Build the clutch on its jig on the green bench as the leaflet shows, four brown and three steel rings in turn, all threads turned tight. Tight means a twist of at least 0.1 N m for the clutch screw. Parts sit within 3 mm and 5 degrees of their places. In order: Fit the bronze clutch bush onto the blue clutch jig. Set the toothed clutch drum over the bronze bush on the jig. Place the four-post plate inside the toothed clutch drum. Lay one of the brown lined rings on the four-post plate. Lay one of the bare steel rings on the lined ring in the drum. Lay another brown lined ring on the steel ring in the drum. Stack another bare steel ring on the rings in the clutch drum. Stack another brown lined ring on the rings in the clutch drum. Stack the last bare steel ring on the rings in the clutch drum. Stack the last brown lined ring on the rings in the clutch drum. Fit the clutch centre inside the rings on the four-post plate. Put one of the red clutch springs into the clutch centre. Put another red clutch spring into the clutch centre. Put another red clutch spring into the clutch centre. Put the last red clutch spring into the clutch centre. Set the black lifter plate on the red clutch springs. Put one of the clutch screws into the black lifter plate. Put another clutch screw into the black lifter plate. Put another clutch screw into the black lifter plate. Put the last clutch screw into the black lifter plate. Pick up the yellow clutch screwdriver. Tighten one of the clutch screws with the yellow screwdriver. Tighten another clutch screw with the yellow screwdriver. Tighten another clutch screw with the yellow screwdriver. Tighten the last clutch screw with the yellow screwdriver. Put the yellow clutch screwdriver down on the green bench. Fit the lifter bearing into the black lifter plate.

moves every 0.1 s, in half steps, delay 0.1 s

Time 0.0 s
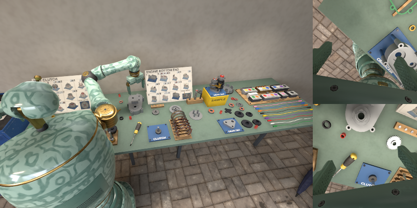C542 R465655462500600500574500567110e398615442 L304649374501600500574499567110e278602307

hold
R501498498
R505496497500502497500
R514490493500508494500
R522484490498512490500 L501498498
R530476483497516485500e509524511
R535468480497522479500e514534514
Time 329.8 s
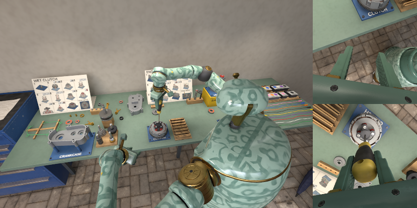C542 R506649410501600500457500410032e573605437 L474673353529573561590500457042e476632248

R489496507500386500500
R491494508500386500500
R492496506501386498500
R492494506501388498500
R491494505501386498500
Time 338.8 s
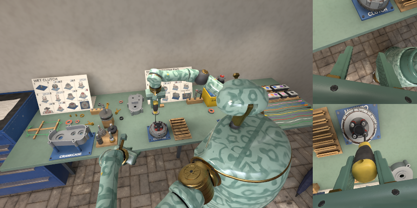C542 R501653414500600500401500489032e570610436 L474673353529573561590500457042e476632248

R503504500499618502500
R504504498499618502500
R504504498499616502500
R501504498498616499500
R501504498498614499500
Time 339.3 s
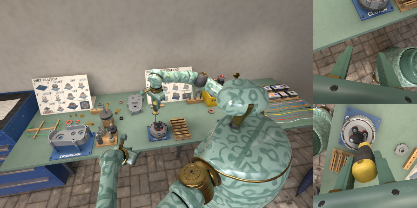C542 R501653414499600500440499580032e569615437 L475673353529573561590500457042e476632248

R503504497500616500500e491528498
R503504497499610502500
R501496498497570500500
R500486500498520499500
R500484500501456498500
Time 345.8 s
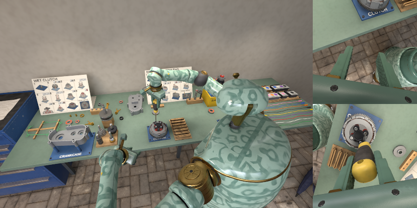C542 R501651414500600500420500559032e569612436 L474673353529573561590500457042e476632248

R497494500500374500500
R499496502500376500500
R500494500501376498500
R500494500503376500500
R498494499500376500500
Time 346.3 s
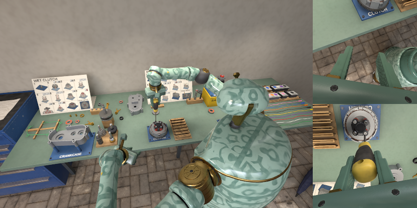C542 R501650414500600500412501453032e570607434 L474673353529573561590500457042e476632248

R498494499500376500500
R500494497501374498500
R500494497501374498500
R500494497501376498500e501492496
R500494497501374498500
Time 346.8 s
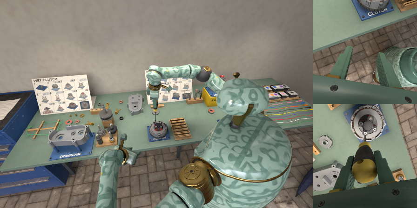C542 R500649414500600500503500400032e570602433 L474673353529573561590500457042e476632248

R503494497501374498500
R503494497501374498500
R503494497501376498500
R501494498501374498500
R503494500500382497500
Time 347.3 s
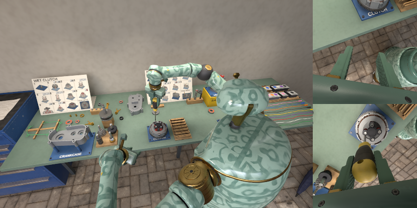C542 R500648413500600501592501460032e571600432 L474673353529573561590500457042e476632248

R503496500500424497500
R501498498500470500500
hold
hold
R501516498500498500500
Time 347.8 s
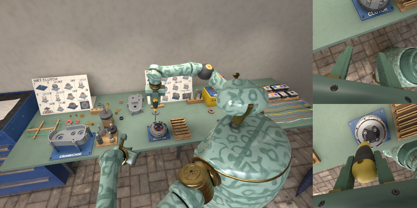C542 R501647413500600501600500504032e571598431 L474673353529573561590500457042e476632248

R501530498500496500500
R502534501500496500500
R500526503500506500500
R502514501500546500500
R500504500499588502500e498514506
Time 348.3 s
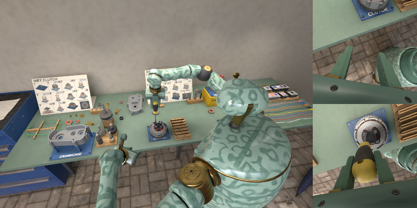C542 R501654413500600500600500501032e571601433 L474673353529573561590500457042e476632248

R499502502499610502500
R499502502499614502500
R499502502500616503500
R500502500500616503500
R500502503500616503500
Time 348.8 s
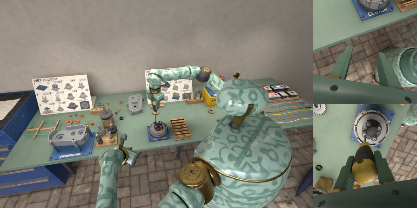C542 R500654414500600500557500418032e570604433 L475673353529573561590500457042e476632248

R500502503499614502500e496520507
R500502503499616502500
R500502503500616503500
R503502503500618503500
R503502503500616503500
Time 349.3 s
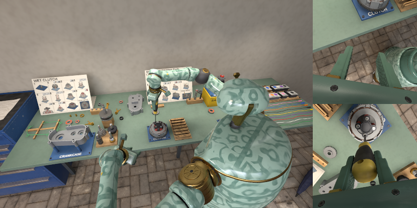C542 R500654414500600500458500409032e570607435 L475673353529573561590500457042e476632248

R503502503499614502500
R502502501500616500500
R503504500500616500500
R503504500500616500500
R503504500500616500500e495526503
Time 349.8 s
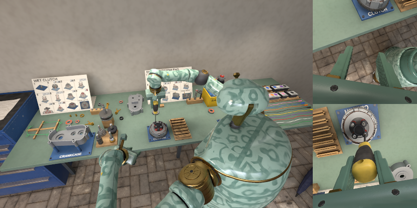C542 R501654414500600500401500489032e570610436 L474673353529573561590500457042e476632248

R503504500500616500500
R503504500500616500500
R504504498499618502500
R504504498500616500500
R501504498500616500500
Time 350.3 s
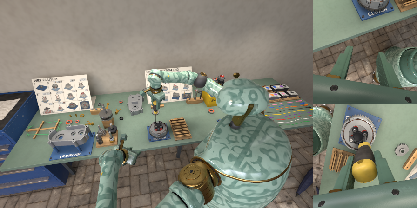C542 R501654414499600500440499580032e569616437 L475673353529573561590500457042e476632248

R501506498500616500500
R501504498500610500500
R501496498498570499500
R503486500498520499500
R503484500500456500500
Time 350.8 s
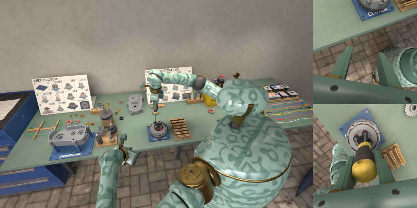C542 R501653414500600500517500598032e567620436 L474673353529573561590500457042e476632248

R503488500501406498500
R502492501501380498500e506480500
R500494503501374498500
R500494503500374500500
R500492503500376500500
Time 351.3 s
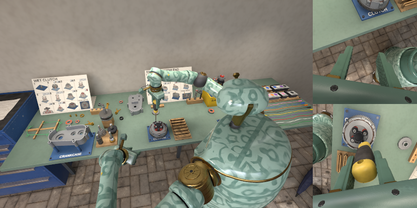C542 R501651414500600500435500576032e568614436 L474673353529573561590500457042e476632248

R499494502501376498500
R499494502501376498500
R498494499501374498500
R500494500501374498500
R498494499501376498500e501490496
